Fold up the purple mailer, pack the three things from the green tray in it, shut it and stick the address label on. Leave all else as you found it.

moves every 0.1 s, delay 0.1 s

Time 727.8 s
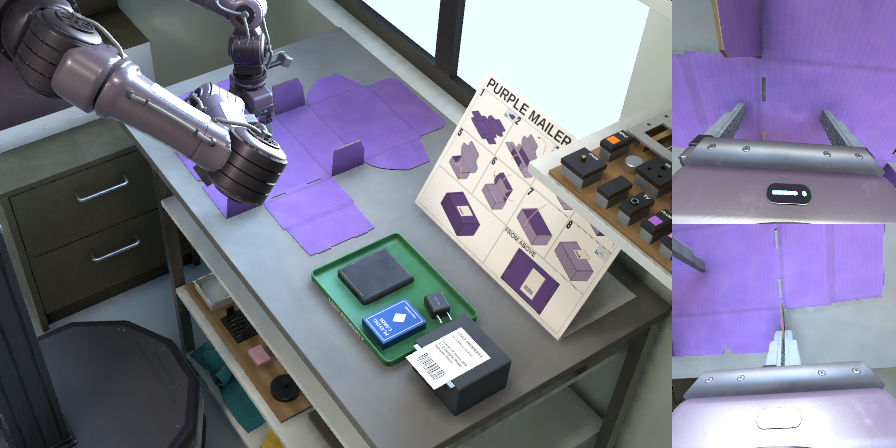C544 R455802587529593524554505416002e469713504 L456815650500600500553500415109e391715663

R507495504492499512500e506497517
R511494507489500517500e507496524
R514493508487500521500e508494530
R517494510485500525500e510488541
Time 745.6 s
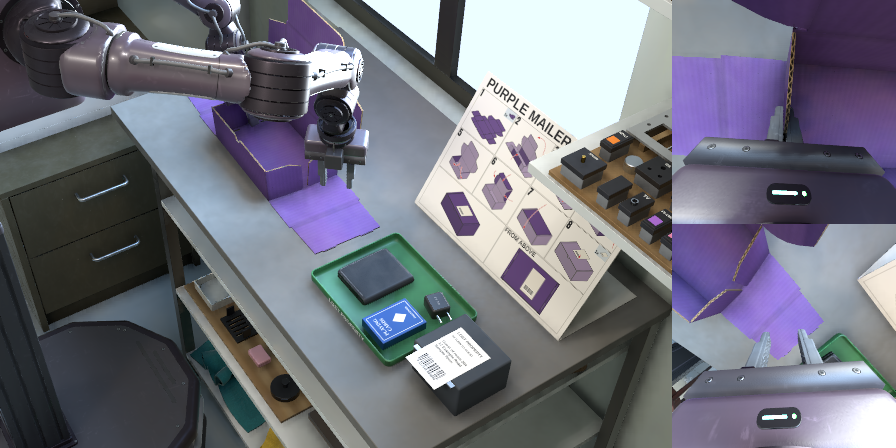C544 R501791583501599514599501486039e479684512 L456814659520597512551500414003e379713674

R515521475501535501500
R513525478500535501500e497515496
R511530483500533500500e498516503
R508532488500528500500
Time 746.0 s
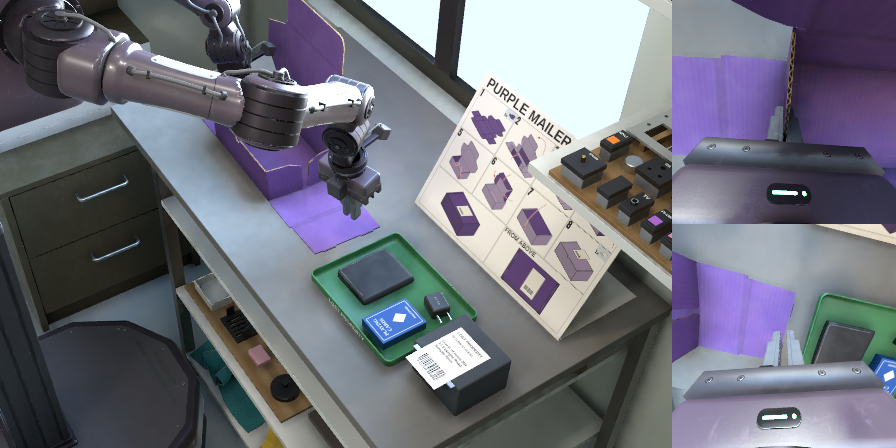C544 R509801570508599511572503431000e477691506 L456814659520597512551500414003e379713674

R504528493500516500500
R501522497500505500500
R500514500
R499508501
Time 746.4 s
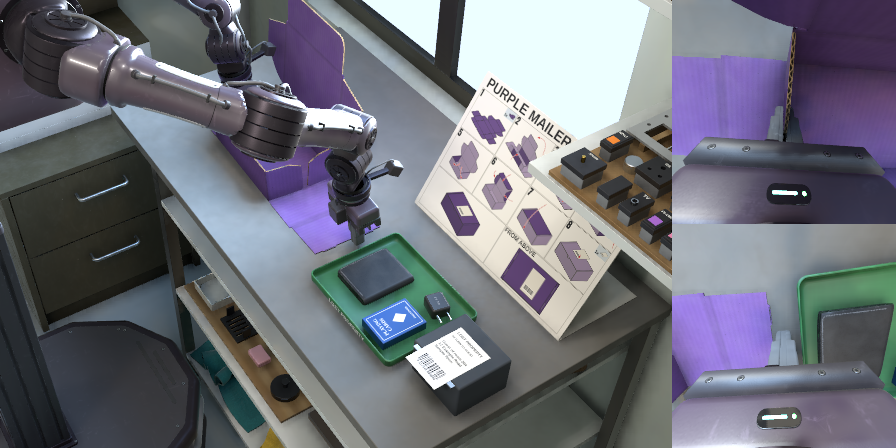C544 R512814566510599509551503414000e476698509 L456814659520597512551500414003e379713674

R498503503
R496502505
R495502507
R494501509
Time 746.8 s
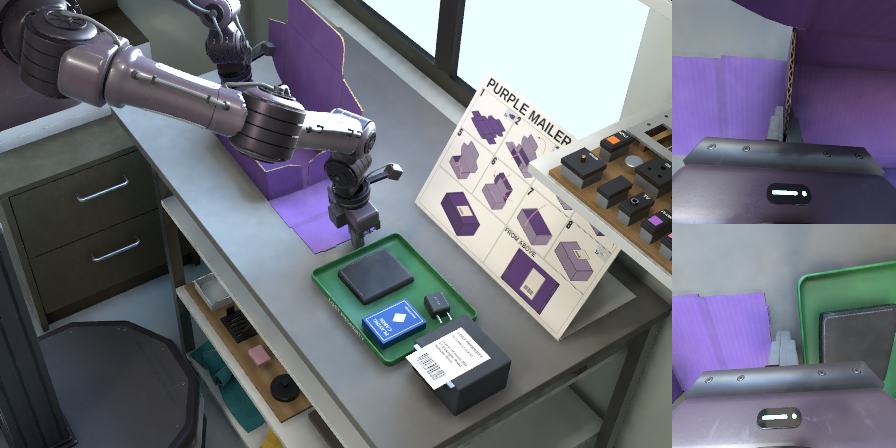C544 R512815566511599508551502414000e476699510 L456814659520597512551500414003e379713674

R495494508
R496486506502500500500
R498478505503500500500
R495475509503499502500
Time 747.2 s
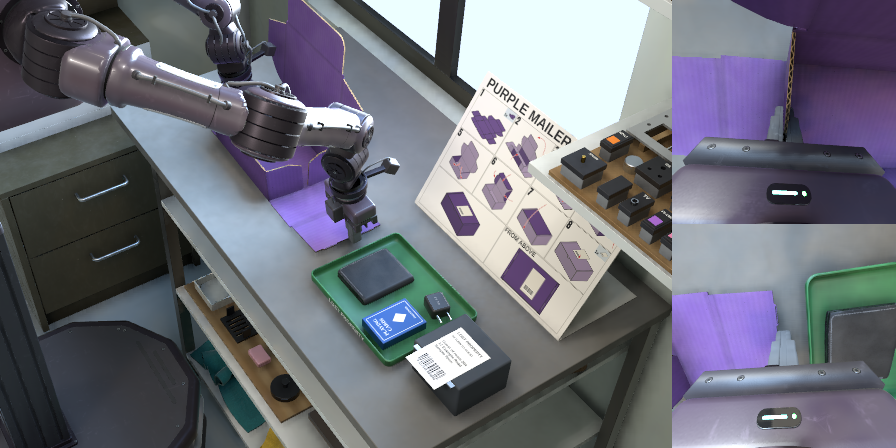C544 R510812568511599509551502414000e476698509 L456814659520597512551500414003e379713674

R492475513503499502500e502488497
R491478515504499502500e502489498
R498493503504499502500
R507510489503499502500
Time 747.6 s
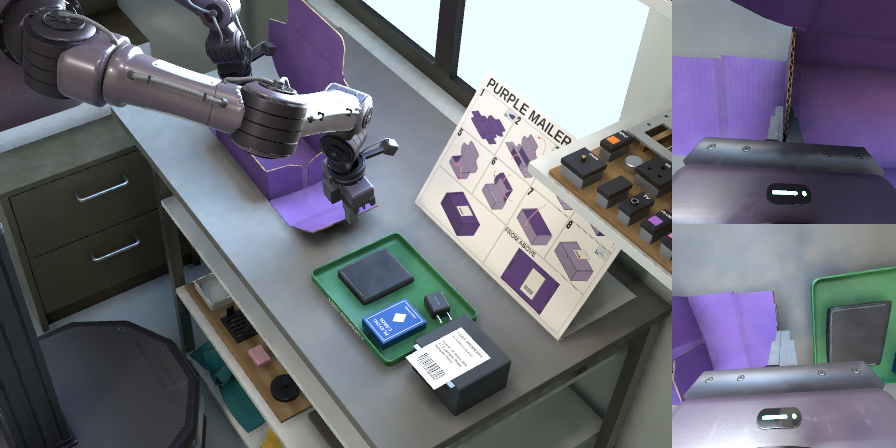C544 R508802571508599513551507414000e477693505 L456814659520597512551500414003e379713674

R509527486503499502500
R505535491
R499524500503500502500
R494506509505500503500
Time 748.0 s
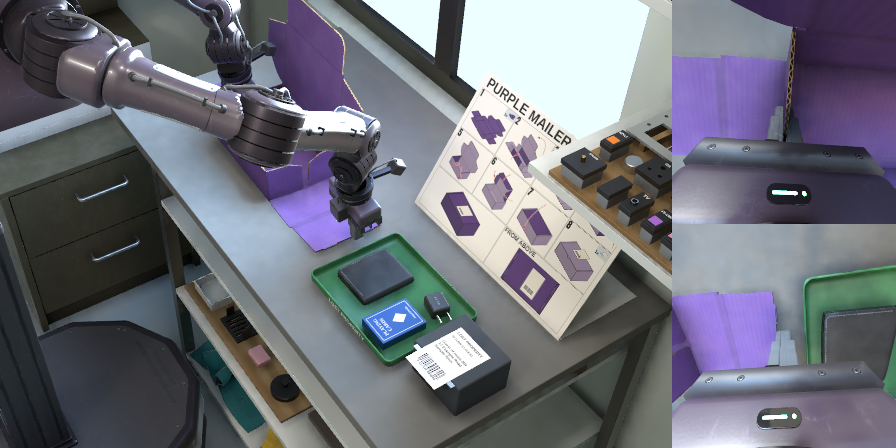C544 R511812567505598517552512416000e476698505 L456814659520597512551500414003e379713674

R493491511509499505500
R492482512514497508500
R489478518519496511500
R486478523523495513500e497500490
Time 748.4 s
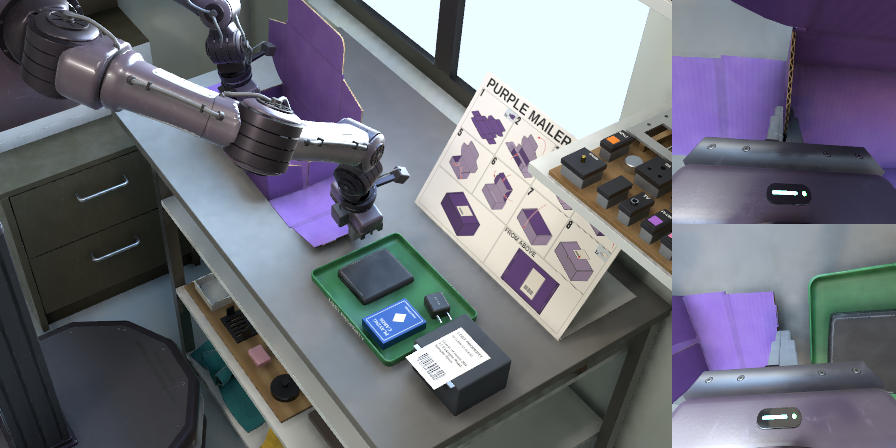C544 R510811569498596530551526418000e474698502 L456814659520597512551500414003e379713674

R483480529524495514500
R481486531522495513500
R481504528515496509500
R490517516507499504500
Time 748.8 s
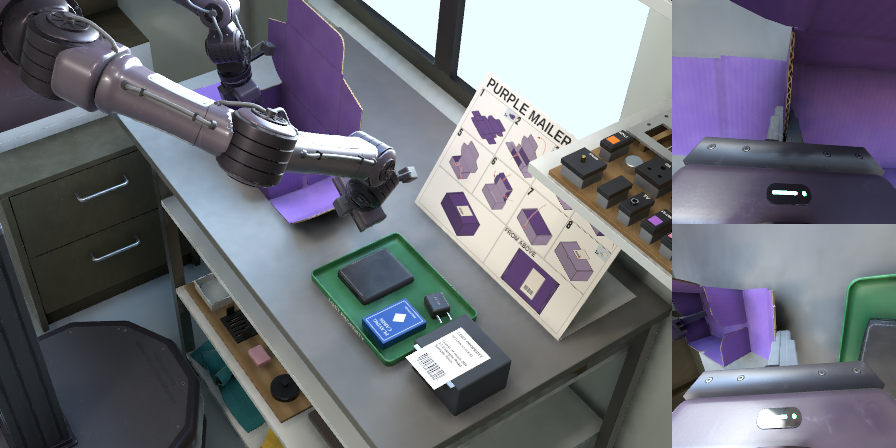C544 R505802578478579558548560436000e473700498 L456814659520597512551500414003e379713674

R492524513498500499500
R491527512491501495500
R494511510492502494500
R493494509495501496500
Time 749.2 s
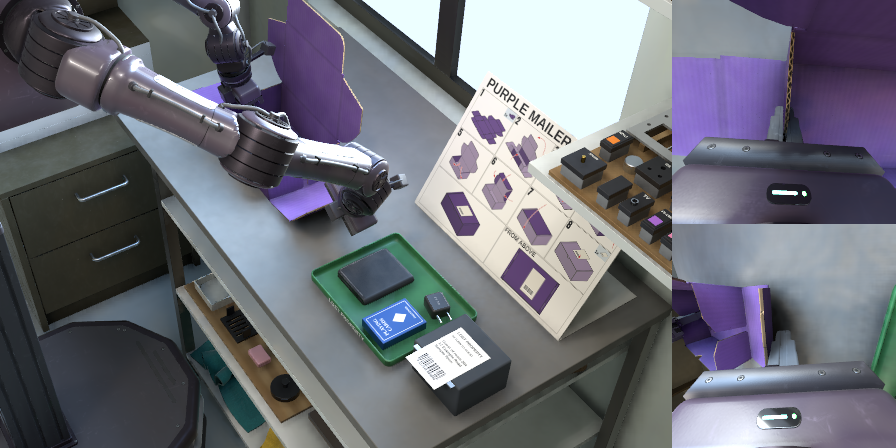C544 R501812584478579557548559435000e473706505 L456814659520597512551500414003e379713675

R494482509493501496500
R494476511491501495540e506482501
R492473515491501494540e507482504
R490474516492501495540e506486507
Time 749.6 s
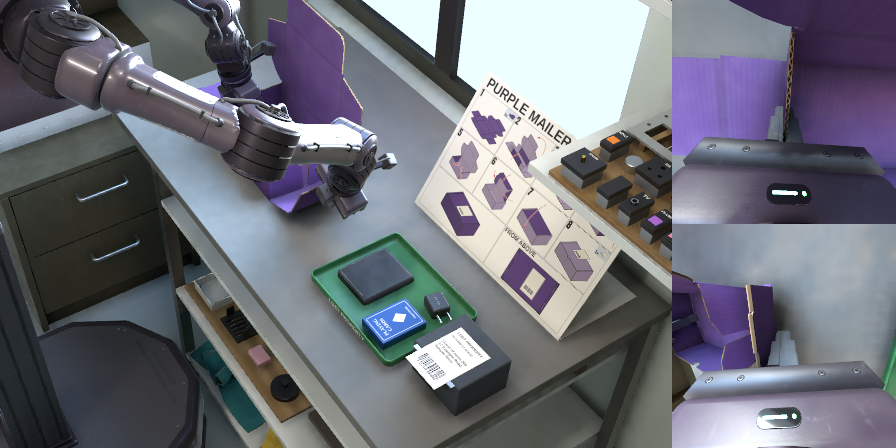C544 R499806588485586548550549429000e474701504 L456814659520597512551500414003e379713674

R491477516496501498540
R491483515501500502540
R493489512504499503536
R495493511504499502500
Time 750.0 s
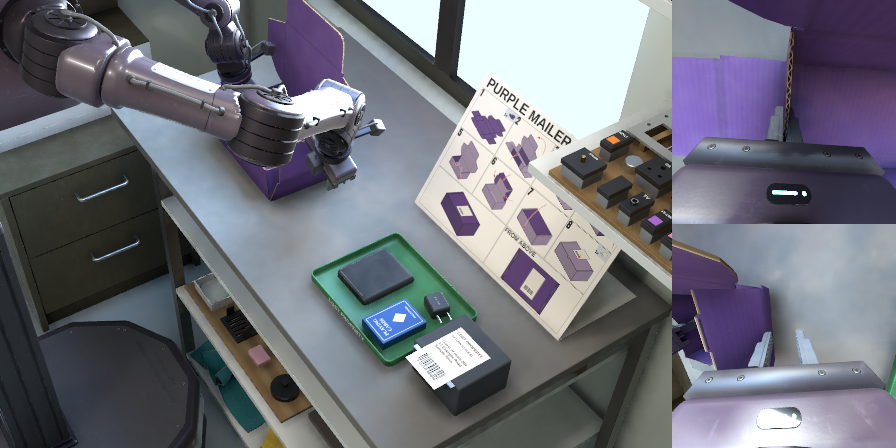C544 R495796594489589543551543425040e476696505 L456814659520597512551500414003e379713674

R495495511
R493496513
R489497518
R485499524498500499500
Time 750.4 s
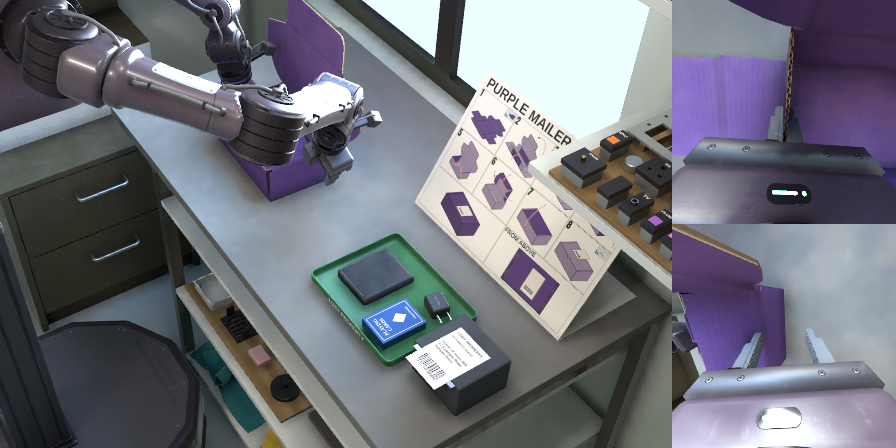C544 R493794599487588546551546427062e476697506 L456814659520597512551500414003e379713674

R482500529492501496500e505500533
R480500531489502493500e505499542
R486502520491501495500e502499530
hold
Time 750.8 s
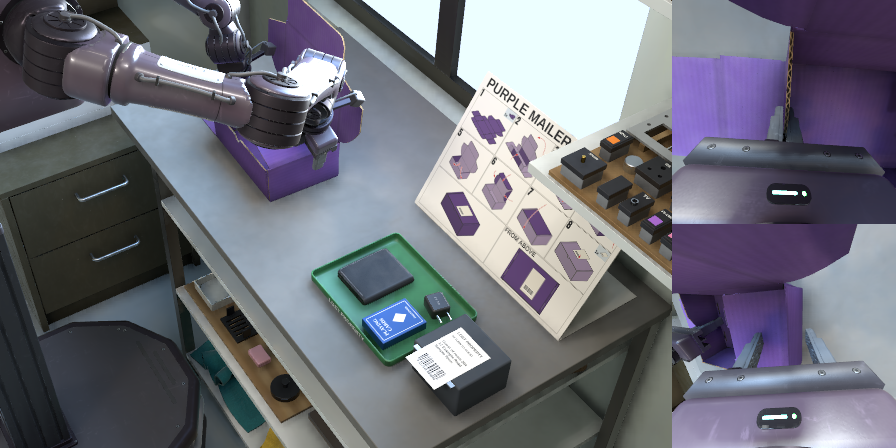C544 R486794610493592538552536422062e478697518 L456814659520597512551500414003e379713674

hold
hold
R500502499
hold
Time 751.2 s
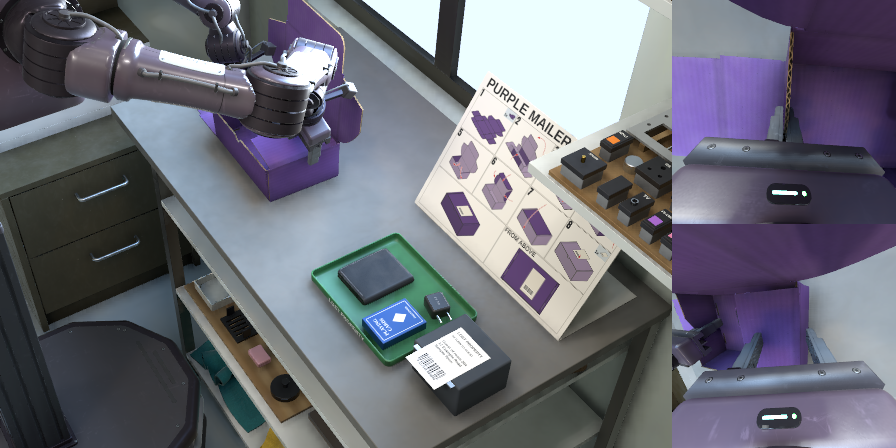C544 R485794612494593535552533421062e478697521 L456814659520597512551500414003e379713674

hold
R500507499495501497500
R499515500489502493500
R499520501486502491500
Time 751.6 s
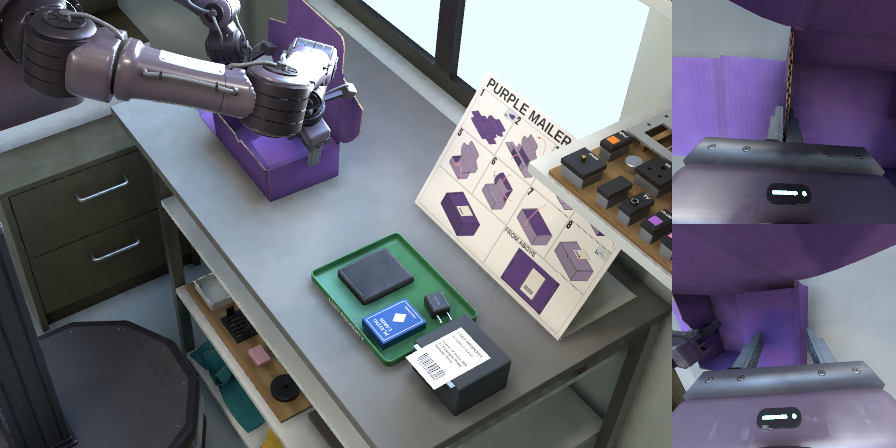C544 R485795612496595532552530420062e478697523 L456814659520597512551500414003e379713674

R499522500485502491500
R501519496487502493500
R504515491490502494496
R508514488496501493500
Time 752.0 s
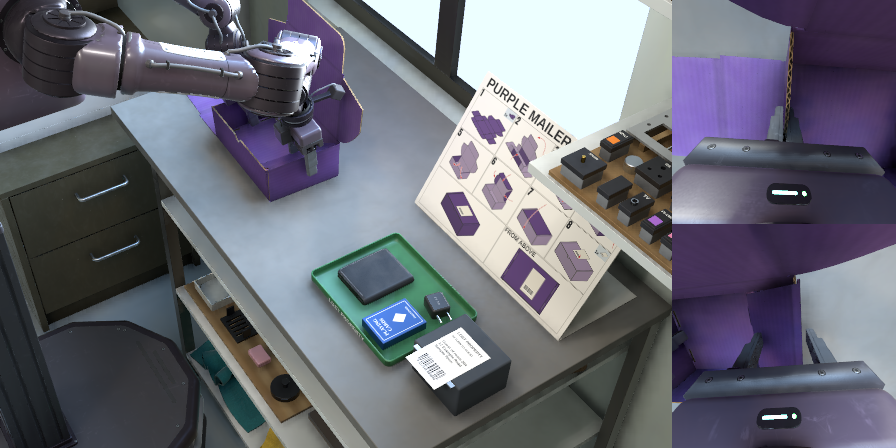C544 R484804612508599512552506415062e475700538 L456814659520597512551500414003e379713674

R509513488502500491492e501502492
R507512491505500491500
R504509497505500492500
R502506499503500494500
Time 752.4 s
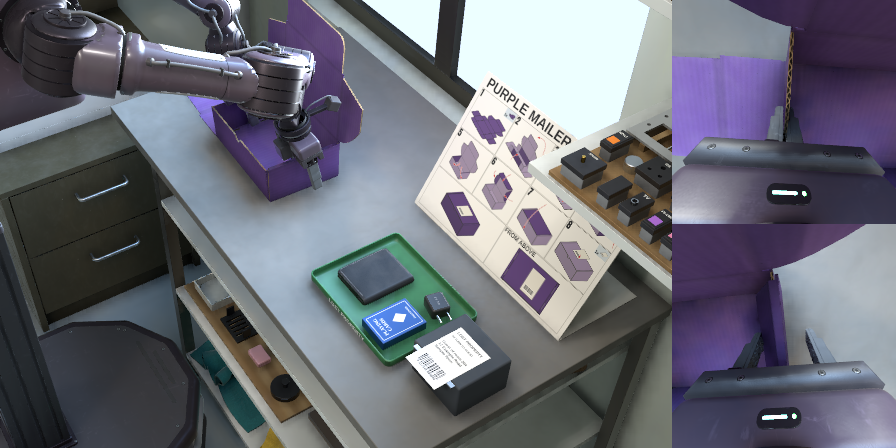C544 R487809608520597512551500414055e475702536 L456814659520597512551500414003e379713674

hold
hold
R501501499499500500479
hold
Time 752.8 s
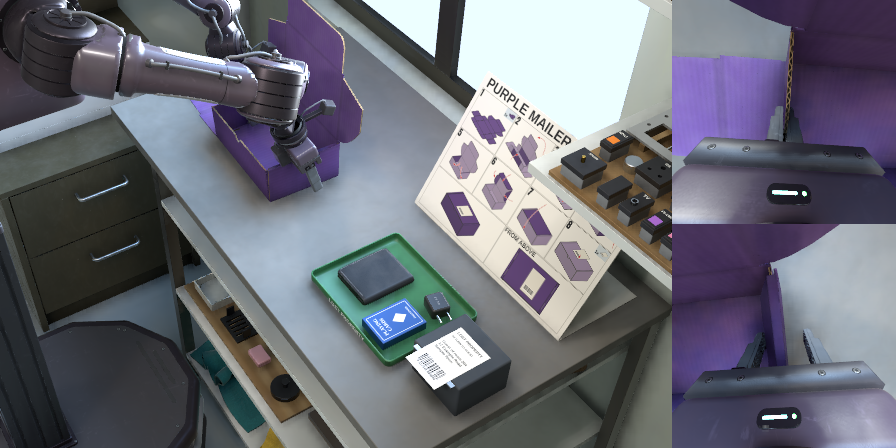C544 R488811608525596515551500414055e475702534 L456814659520597512551500414003e379713674

hold
hold
R503500495499500499464
hold
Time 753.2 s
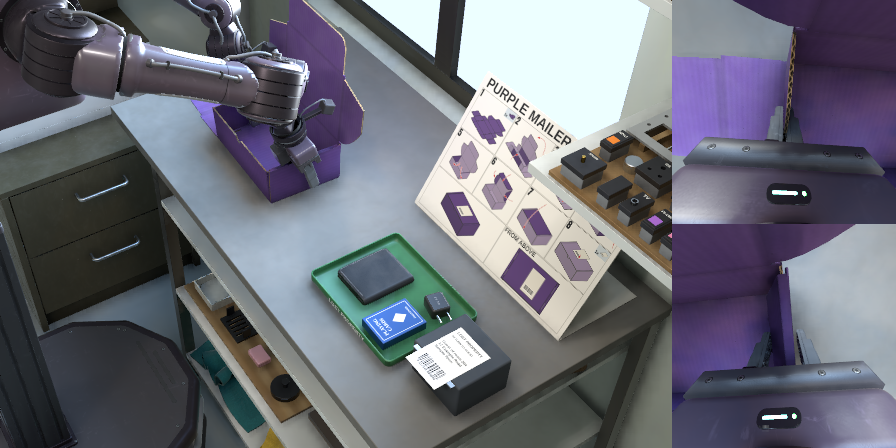C544 R487811609524596516551501414036e475703535 L456814658520597512551500414003e379713674

R504499494 L496509501
R502499497
hold
hold
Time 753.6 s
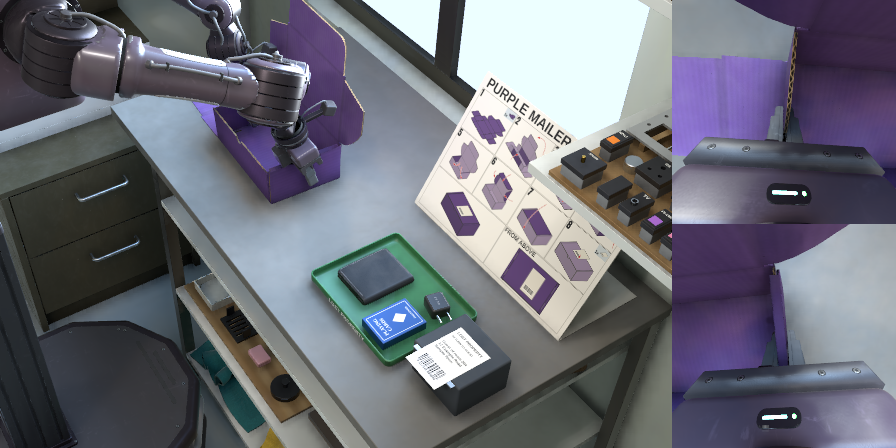C544 R488810607525596515551500414009e476702534 L457814658520597512551500414003e379713674

R500506502500500501497
R500511502
R499514502
R499517501500501500506
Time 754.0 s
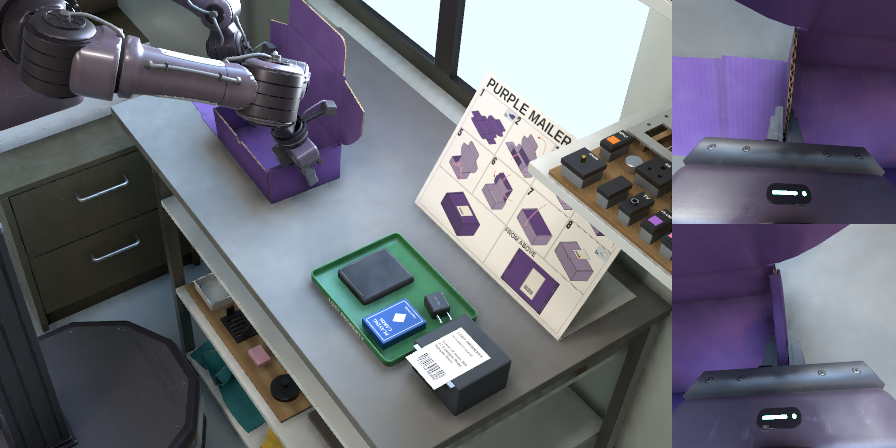C544 R488810607525596515551500414009e475703534 L457814658520597512551500414003e380713674

R499517501500501501500
R499515501
R499516501
R499517501
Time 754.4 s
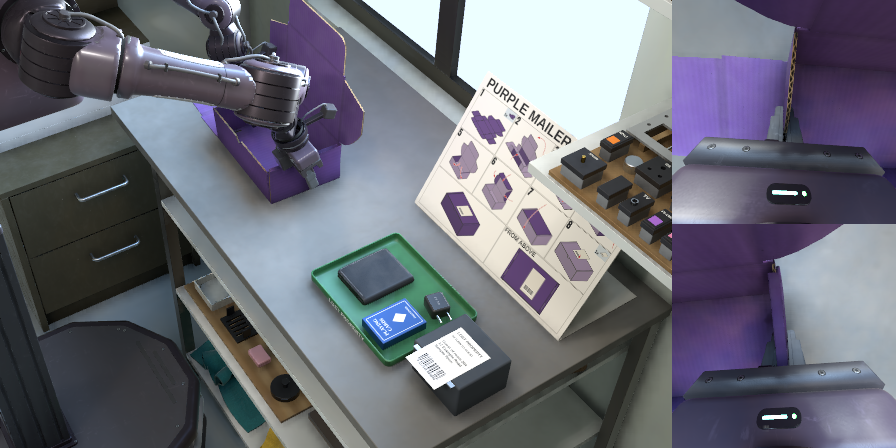C544 R488813607525596515551500414010e475704535 L457814658520597512551500414003e380713674

R499517501
R499518501
hold
hold
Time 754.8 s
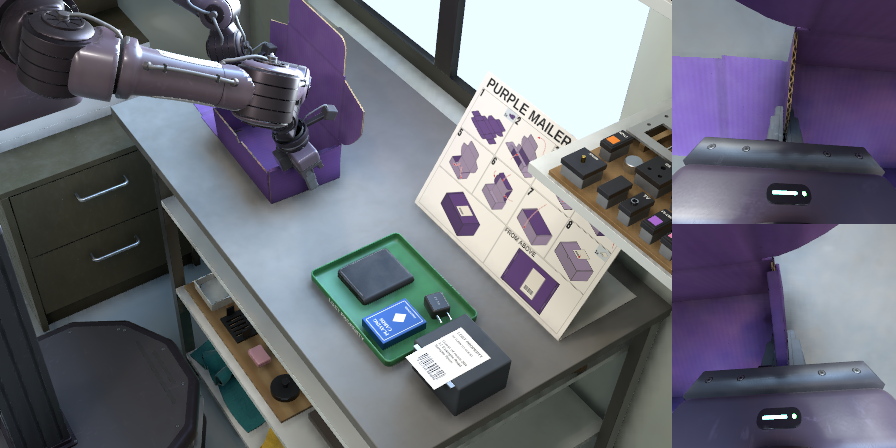C544 R488813607524596514551500414010e474704536 L457814658520597512551500414003e380713673

R500508500501500500540 L496505501500500501517
R500500499500500501540e502496500 L496501501
R499497499497501505540e500497506
R497496499495501508540
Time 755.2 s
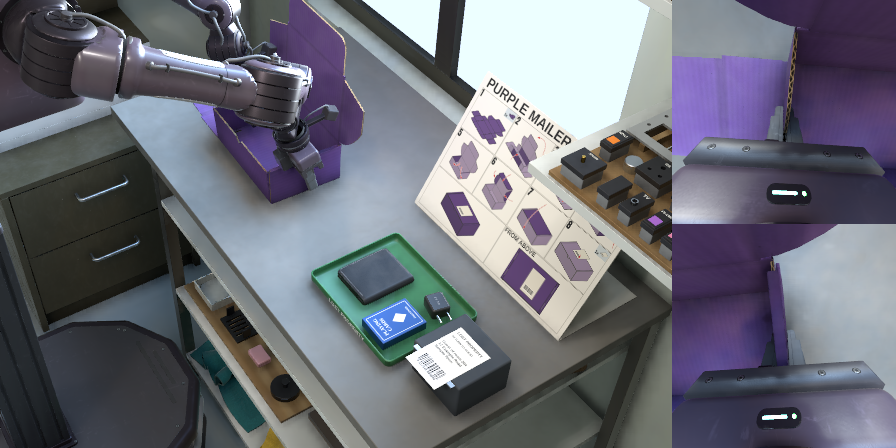C544 R488813607522597514552500414010e475704535 L457814658520597512551500414003e379713674

R496496499497500505540
R497497499500500501540 L498497498
R499498499500500500540 L498479498
R498499500499500501540 L500458498e500482510
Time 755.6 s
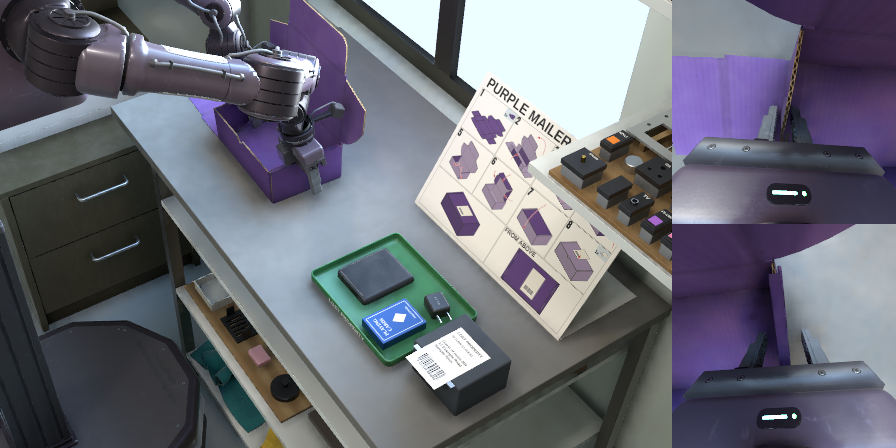C544 R487812607515598509551500414049e475703537 L456814658519597512551500414020e379713675

R491499509496500503540 L498453499499500502500e501479510
R485499517493501505540 L494457504498500503500e500481508
R483499519492501505531 L485467522498500503500
R484499517493500503500 L477479540499500502490
